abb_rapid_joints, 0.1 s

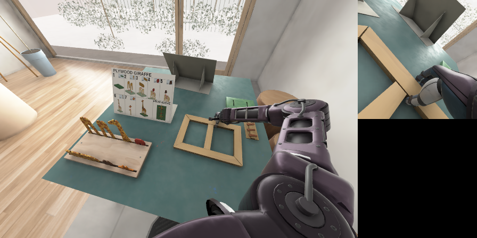R joints 79 72 -119 88 -144 37 -91, 474 -454 818, 0 0 -100, 85 -53 0, 35, tips 16 18 107, 20 67 108, 2 64 107, -13 61 103, -24 77 91. Torso joints 690. Base. Head -24 48. Camera 123 -36 1409, 61 -27 -75, -41 -91 0
MoveAbsJ [78.9,71.8,-118.8,88.1,-143.8,36.6,-91.4], vmax, fine, tool0;
g_MoveTo 34.6;
Set_thumb [15.9,18.1,107.2];
Set_index [20.3,66.7,107.7];
Set_middle [1.8,63.9,107.3];
Set_ring [-12.9,60.9,103.4];
Set_little [-24.0,76.5,91.2];
Set_torso [689.9];
Set_base [0.0,0.0,0.0];
Set_head [-24.1,48.1];

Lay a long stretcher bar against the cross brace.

MoveAbsJ [78.8,72.3,-118.7,89.1,-144.5,37.0,-90.8], vmax, fine, tool0;
g_MoveTo 20.0;
Set_thumb [13.6,44.6,100.7];
Set_index [20.1,57.5,106.9];
Set_middle [2.6,55.5,105.2];
Set_ring [-11.7,51.7,101.4];
Set_little [-23.0,76.9,91.3];
Set_base [0.0,-0.1,0.0];
Set_head [-23.9,48.1];
